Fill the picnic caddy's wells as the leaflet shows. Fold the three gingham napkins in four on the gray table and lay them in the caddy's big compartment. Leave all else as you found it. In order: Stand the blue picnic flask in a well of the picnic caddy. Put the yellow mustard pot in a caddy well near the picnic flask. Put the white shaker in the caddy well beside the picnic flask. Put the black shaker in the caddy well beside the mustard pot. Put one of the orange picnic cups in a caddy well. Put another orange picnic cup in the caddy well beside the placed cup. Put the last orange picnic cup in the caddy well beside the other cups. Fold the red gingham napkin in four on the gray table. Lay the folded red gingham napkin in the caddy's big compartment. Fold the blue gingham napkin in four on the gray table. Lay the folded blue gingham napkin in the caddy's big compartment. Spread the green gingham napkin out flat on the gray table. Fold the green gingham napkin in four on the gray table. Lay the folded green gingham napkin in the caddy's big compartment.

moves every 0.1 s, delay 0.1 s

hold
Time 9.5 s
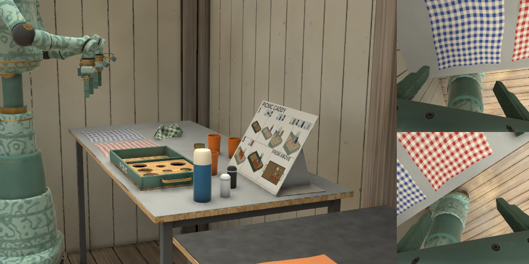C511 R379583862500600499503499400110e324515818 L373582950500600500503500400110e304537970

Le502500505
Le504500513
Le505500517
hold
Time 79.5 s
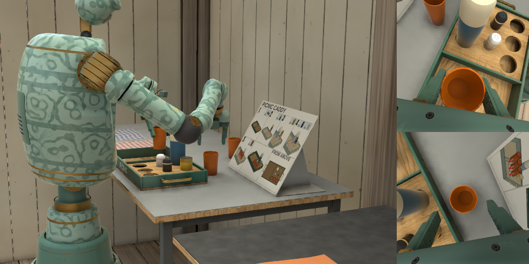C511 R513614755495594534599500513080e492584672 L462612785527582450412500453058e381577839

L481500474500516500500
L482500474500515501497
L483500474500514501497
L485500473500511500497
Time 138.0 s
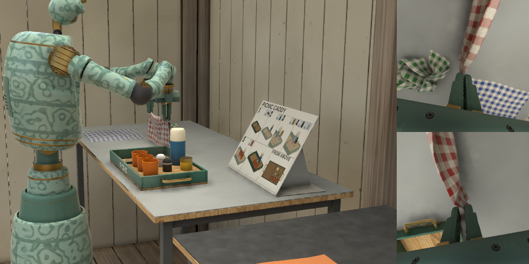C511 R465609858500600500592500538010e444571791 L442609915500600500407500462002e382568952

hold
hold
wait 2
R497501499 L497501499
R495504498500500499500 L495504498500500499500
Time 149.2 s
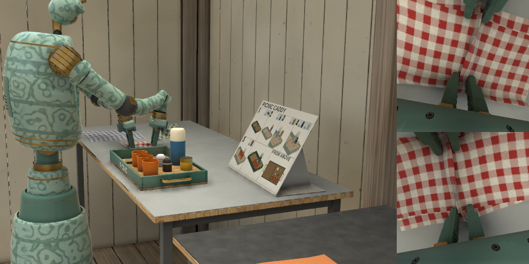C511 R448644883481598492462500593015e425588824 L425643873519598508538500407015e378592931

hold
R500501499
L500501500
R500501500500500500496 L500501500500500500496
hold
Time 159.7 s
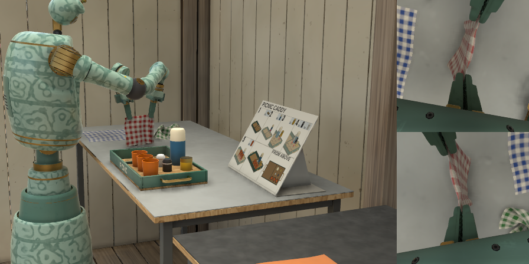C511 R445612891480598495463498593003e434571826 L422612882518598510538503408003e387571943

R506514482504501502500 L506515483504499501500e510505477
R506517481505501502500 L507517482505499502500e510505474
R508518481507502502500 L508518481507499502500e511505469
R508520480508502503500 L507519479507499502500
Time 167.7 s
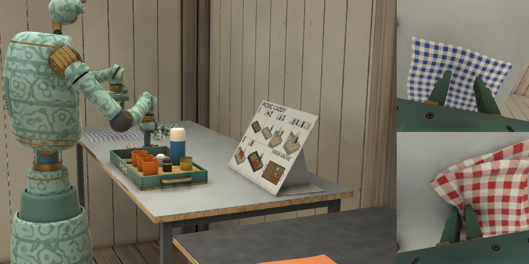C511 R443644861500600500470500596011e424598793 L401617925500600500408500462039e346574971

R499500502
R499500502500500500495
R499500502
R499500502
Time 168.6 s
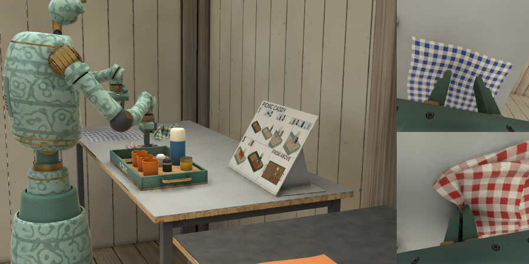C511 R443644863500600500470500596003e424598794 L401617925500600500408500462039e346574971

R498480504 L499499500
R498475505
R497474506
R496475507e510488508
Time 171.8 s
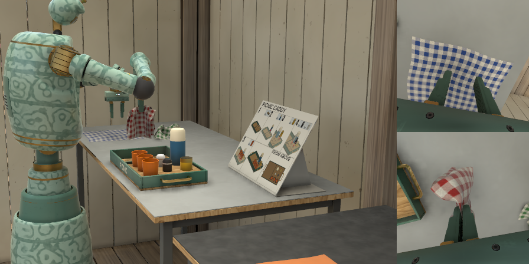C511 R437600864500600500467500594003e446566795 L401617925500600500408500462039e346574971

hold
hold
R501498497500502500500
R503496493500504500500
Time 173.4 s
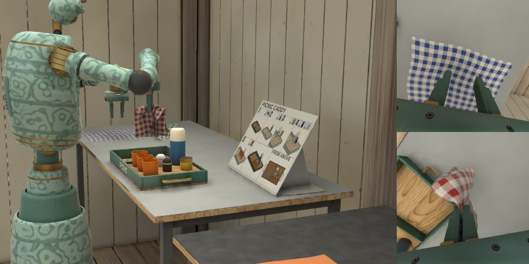C511 R449595839500600500520500598003e445558769 L401617925500600499408500462039e346573971

R513499475499518500500
R513499475500518500500
R513500475500518500500
R513500474500518500500
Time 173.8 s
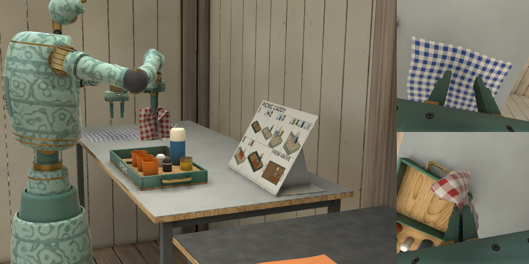C511 R455595829500600500545500589003e442555759 L401617925500600499408500462039e346573971

R512500475500518500500e490499481
R511499476500517500500
R510499477500516500500
R510500478500515500500
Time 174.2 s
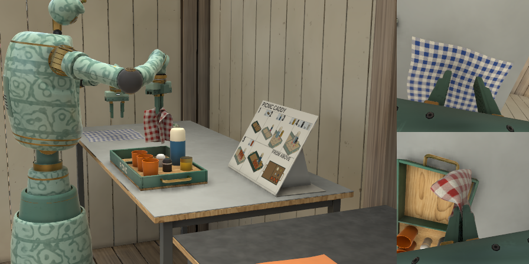C511 R460595818500600500567500575003e438554751 L401617925500600499408500462039e346573971

R509502479500515500500
R509504479500515500500
R508507479500515500500
R507510480500514500500
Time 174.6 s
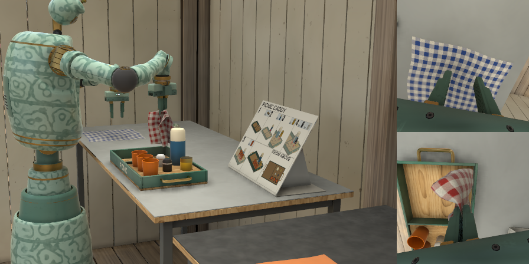C511 R465596809500600500582500558003e434553744 L401617925500600499408500462039e346573971

R506512484499512500500
R504512488499509500500
R502512494500506500500
R501512497
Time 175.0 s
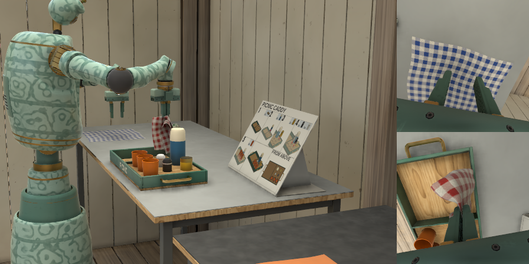C511 R467601802500600499591501542003e431553741 L401617925500600500408500462039e346573971

R500513499500502499500
R500513499500502499500
R499510500
R499507500500501500500
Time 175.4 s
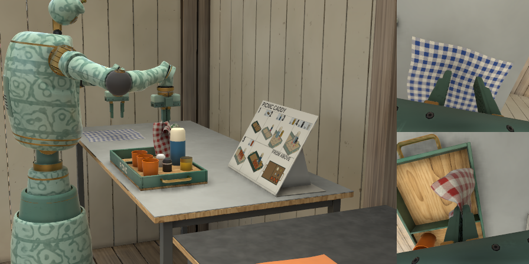C511 R468607801500600500592500539003e430555740 L401617925500600500408500462039e346573971

R497506499
R494507498
R490510496501500499500
R487513494
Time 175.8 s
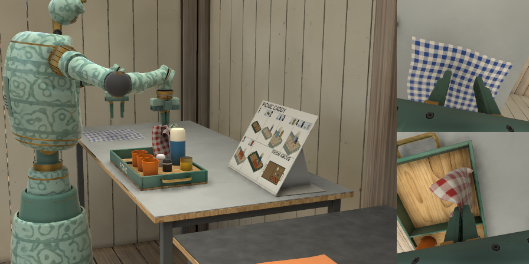C511 R467610801500600500593500538003e429556739 L401617925500600500408500462039e346573971

R484515494501500499500
R484516494501500498500
R483516494501500498500
R483516493501500497500
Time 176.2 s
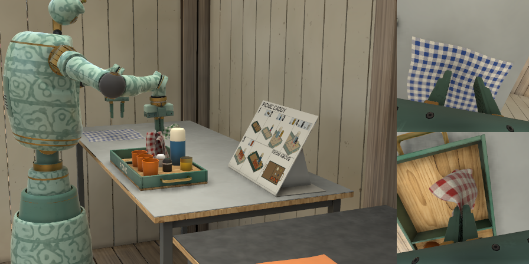C511 R461617798503600501592497538003e424557735 L401617925500600499408500462039e346573971

R483517493502500496500
R482517493502500496500
R482517493502500496500
R483516493502500496500
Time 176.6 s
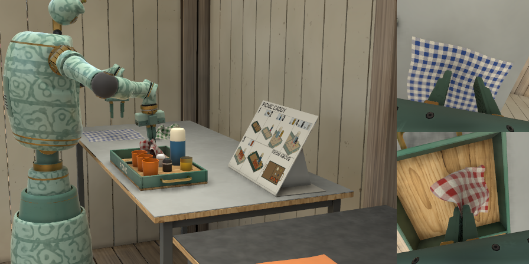C511 R453624795508600503592491538003e418556730 L401617925500600499408500462039e346573971

R483515493502500496500
R484514494502500496500
R484514494502500496500
R485514494501500496500
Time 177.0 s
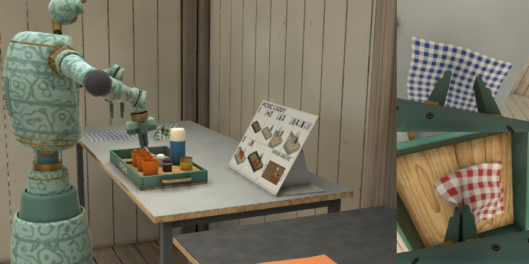C511 R445632792515599506591484538003e412553725 L401617925500600499408500462039e346573971

R486512495501500497500
R489510495501500498500
R492507497
R494506498500500499500
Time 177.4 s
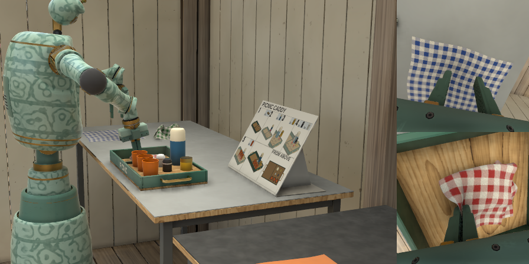C511 R441636790519598508591480537003e410552723 L401617925500600500408500462039e346573971

R495504498
R496503498
R498501499
hold
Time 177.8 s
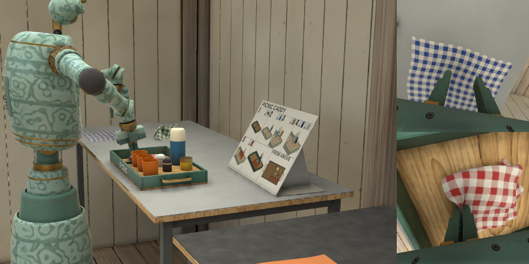C511 R439638789519598508590479538003e409552723 L401617925500600500408500462039e346573971

hold
R498499499
R496499498500501501525
R495499498
R495498498499500502528
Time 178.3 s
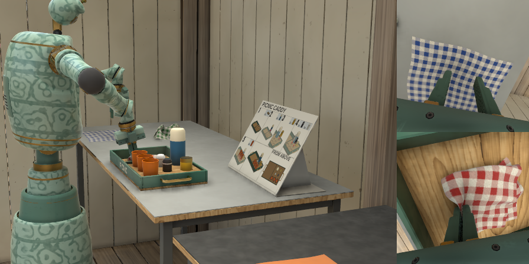C511 R437638788519598508591480537020e409551723 L401617925500600500408500462039e346573971

R493497497499499503500
R491496497498500504500
R491495497498500505500
R493492497498500506500
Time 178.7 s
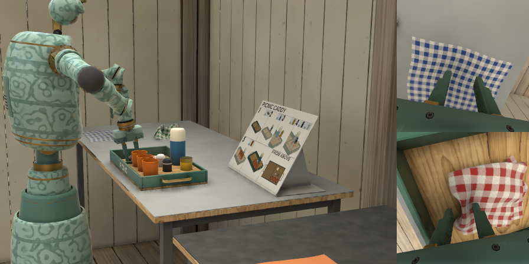C511 R435637787515599506591484537033e408550722 L401617925500600500408500462039e346573971

R495484498498500506500
R498475499497500506503
R499465500497500505500
R500460500498500505500
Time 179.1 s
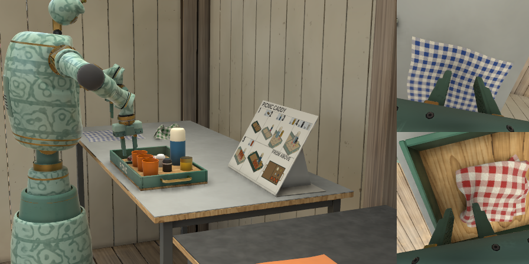C511 R433631787506600502592493538035e408548722 L401617925500600500408500462039e346573971

R500465500499500504500
R500474500499500503500
R500487500
R500496500
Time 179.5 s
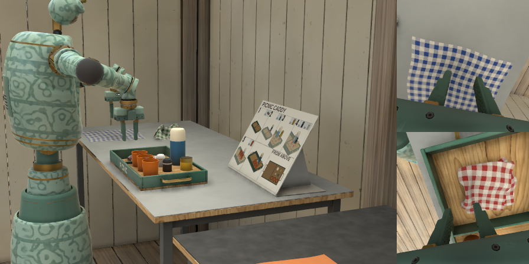C511 R433616787501600500593499538036e408543721 L401617925500600500408500462039e346573971

hold
hold
R500499504
R500498510
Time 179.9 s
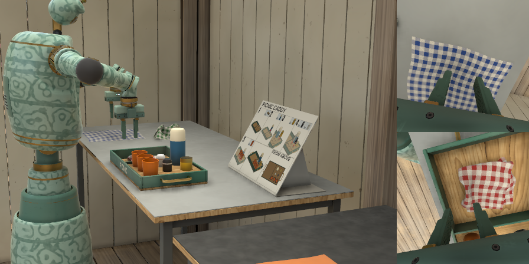C511 R433615787500600500593500538036e408543721 L401617925500600500408500462039e346573971

R500498518501500501500
R500498526
R500497533501500500500
R500496537502500500500
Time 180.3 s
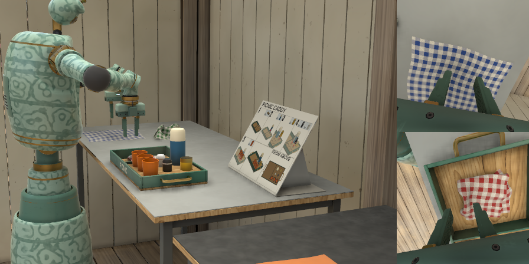C511 R433614796499600501593500538036e413550725 L401617925500600500408500462039e346573971

R499497540502500501500 L499500503
R497497542502500501500 L497500506
R496498543 L495500511
R495498541502500500500 L494499515500501500503e486499504
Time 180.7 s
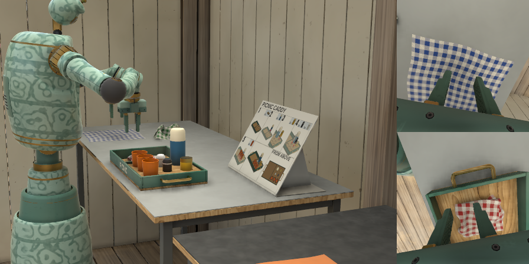C511 R432613813499600503593500538036e425562737 L400617927500600500408500462039e345573972

R493499541502500501500 L492500519
R491500541502500501500 L491500523
R490500544502500501500 L490500526
R489501547502500501503 L489500528499499499500
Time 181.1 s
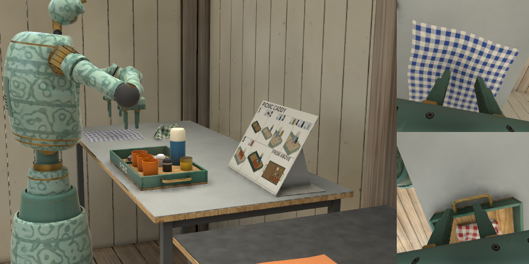C511 R429613831497600506593500538036e435568754 L397617935500600500407500463042e337572974

R488501549502500500500 L488501530
R487502552503499500500 L488501531
R486502553503500501500e505511552 L488500531499500500500
R486503554503500501500e501512553 L488500530
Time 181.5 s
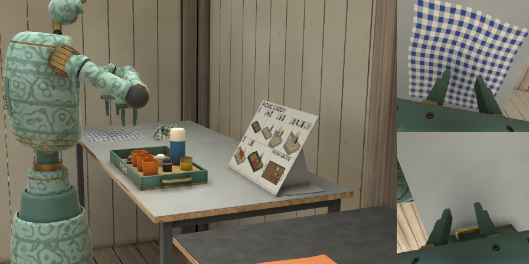C511 R424614853496600508592500538039e442572776 L392617948501600498408500462042e326566977

R485503553503500501500e497510552 L489501528
R485504553503500501504e494509550 L490501526500500499500
R485504552503500501500e490508548 L491500524
R485504550503500501505e487508545 L491501521499500500500
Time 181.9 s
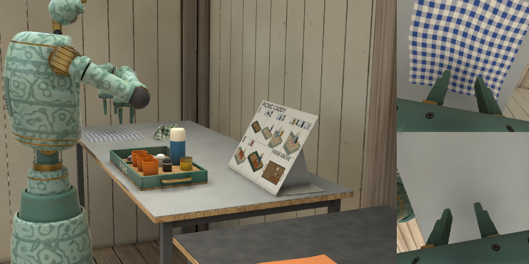C511 R417616875495599511592501538043e441576799 L387618960501600497408500462042e317559978

R486504547503500501500e485507541 L492502518499500500500
R486505544503500500500e483506538 L493504516
R487505540503500500500e482505533 L494506515499500499500
R487506536e482505529 L493508515
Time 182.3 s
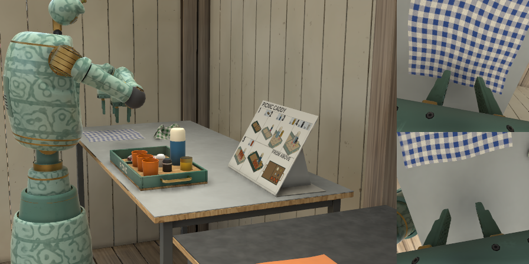C511 R411618895494599514592500538044e435578818 L384619968501600496407500462042e312554979

R488507533503500501500 L493509515
R488510532 L494510515
R489512531 L495511513499500499500
R489514530502500500500 L495511512
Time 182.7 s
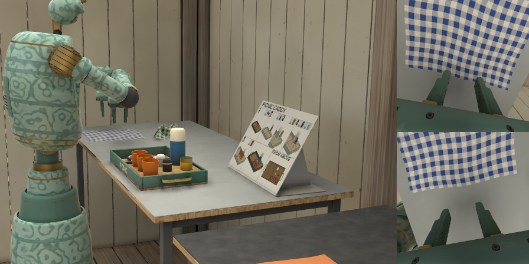C511 R405621910493598516592501538044e426580830 L381624974502600495407500462042e310552978

R490515527503500500500 L495510511
R492514523 L496508508
R495511516502500501500 L497506505499500500500
R496508511 L498504504
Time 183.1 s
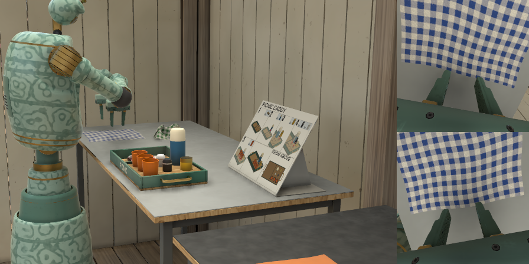C511 R401627921493598518592500538044e418580839 L379628978503600494407500462042e309551978

hold
R500501501
hold
hold
